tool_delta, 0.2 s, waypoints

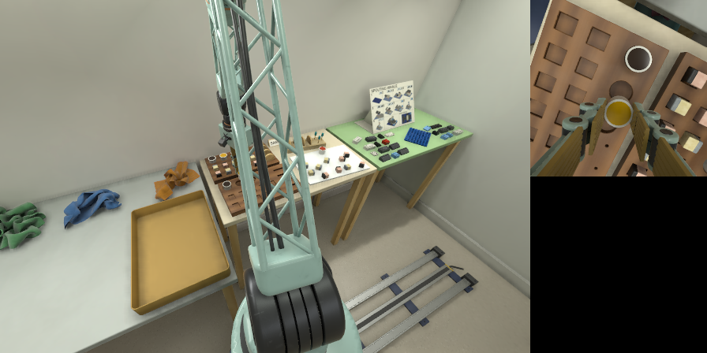R -109 645 751, 4 100 3, -68 0 73, 37. Base. Camera 738, 0 67 74, 100 0 0

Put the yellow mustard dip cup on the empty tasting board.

R516502511500505498499 B500500500
